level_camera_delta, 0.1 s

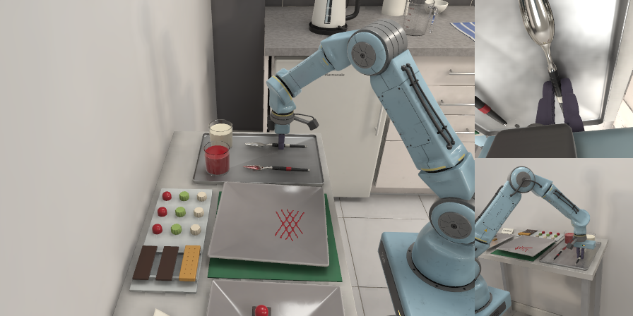R 120 714 1072, 1 100 0, 7 0 100, 9. Camera 728, -1 58 82, 100 2 0

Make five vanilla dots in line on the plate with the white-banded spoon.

R500495500500500500491
